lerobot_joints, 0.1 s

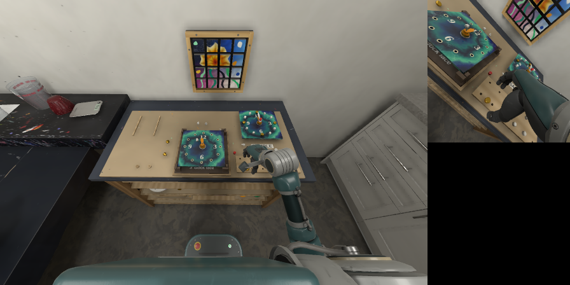R joints -4 20 -4 132 18 -88 7, 421 -162 892, 0 -1 -100, 98 20 0, 67, tips 15 4 125, 23 88 125, 6 85 125, -10 40 66, -21 39 59. Torso joints 742. Base. Head 0 54. Camera 125 -3 1454, 59 0 -81, 0 -100 0
{"j1.pos": -3.6, "j2.pos": 20.1, "j3.pos": -4.5, "j4.pos": 132.3, "j5.pos": 18.3, "j6.pos": -87.7, "j7.pos": 7.1, "grip.pos": 70, "thumb_x.pos": 15.1, "thumb_y.pos": 4.1, "thumb_z.pos": 124.6, "index_x.pos": 23.5, "index_y.pos": 88.0, "index_z.pos": 125.4, "middle_x.pos": 5.9, "middle_y.pos": 85.1, "middle_z.pos": 125.3, "ring_x.pos": -10.0, "ring_y.pos": 39.9, "ring_z.pos": 66.2, "little_x.pos": -21.1, "little_y.pos": 39.4, "little_z.pos": 59.4, "t1.pos": 742.1, "forward.pos": 0.0, "left.pos": 0.0, "turn_left.pos": 0.0, "pan.pos": -0.1, "tilt.pos": 53.9}

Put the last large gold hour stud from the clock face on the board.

{"j1.pos": -4.8, "j2.pos": 19.0, "j3.pos": -4.9, "j4.pos": 132.0, "j5.pos": 15.2, "j6.pos": -86.3, "j7.pos": 8.6, "grip.pos": 50, "thumb_x.pos": 15.1, "thumb_y.pos": 13.9, "thumb_z.pos": 124.7, "index_x.pos": 23.5, "index_y.pos": 75.9, "index_z.pos": 125.5, "middle_x.pos": 5.9, "middle_y.pos": 73.2, "middle_z.pos": 125.3, "ring_x.pos": -10.1, "ring_y.pos": 39.8, "ring_z.pos": 66.1, "little_x.pos": -21.3, "little_y.pos": 39.5, "little_z.pos": 58.6, "t1.pos": 742.1, "forward.pos": 0.0, "left.pos": 0.0, "turn_left.pos": 0.0, "pan.pos": 0.0, "tilt.pos": 53.9}
